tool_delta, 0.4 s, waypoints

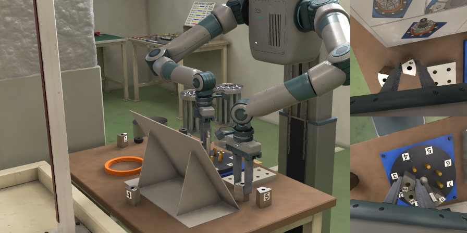R 98 657 1845, 0 100 0, 18 0 -98, 38. L 200 682 1499, 0 100 0, -50 0 87, 43. Base. Camera 725, -1 28 96, 100 3 0

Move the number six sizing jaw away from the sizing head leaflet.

R500499501500500500510 L500500500500500500484 B500500500
